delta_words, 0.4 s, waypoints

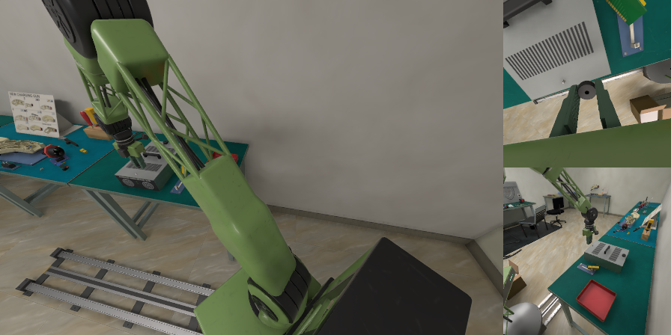R -531 543 602, 0 100 1, 96 1 -28, 26. Camera 693, 0 67 74, 100 0 0

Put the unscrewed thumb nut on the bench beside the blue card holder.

R right 80 down 23 near 17 cw 34 close 6
